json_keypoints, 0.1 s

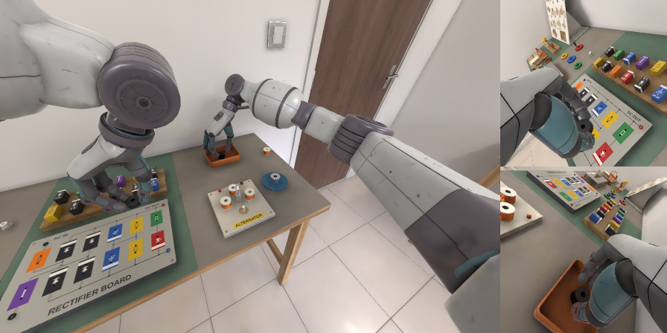R 854 -121 41, 0 -1 -100, -29 96 -1, 38, tips 21 29 153, 30 87 154, 5 87 154. L 563 126 156, 1 -1 -100, -19 -98 0, 20, tips 22 -35 153, 30 -77 154, 6 -75 154. Base. Head -20 39. Camera 256 -30 432, 73 -27 -63, -35 -94 0
{"right": {"points": [853.8, -120.3, 161.5, 862.4, -148.9, 41.7, 846.0, -93.6, 41.2], "thumb": [21.4, 29.0, 153.0], "index": [30.3, 86.8, 154.0], "middle": [5.4, 87.4, 153.9]}, "left": {"points": [562.6, 126.9, 276.0, 559.6, 106.4, 156.1, 567.1, 146.1, 155.9], "thumb": [21.8, -35.0, 152.7], "index": [30.4, -76.7, 154.0], "middle": [5.8, -74.9, 153.9]}, "base": [0.0, 0.0, 0.000], "head": [-0.354, 0.677]}

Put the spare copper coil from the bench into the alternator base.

{"right": {"points": [853.0, -128.4, 200.5, 861.7, -158.4, 80.8, 844.9, -100.5, 80.2], "thumb": [21.5, 27.5, 152.9], "index": [30.3, 88.1, 154.0], "middle": [5.4, 88.7, 153.9]}, "left": {"points": [562.2, 127.1, 276.2, 560.7, 113.8, 156.3, 565.4, 138.9, 156.2], "thumb": [23.4, -47.0, 149.7], "index": [29.6, -68.6, 151.5], "middle": [6.1, -72.0, 152.8]}, "base": [-0.1, 0.0, 0.000]}
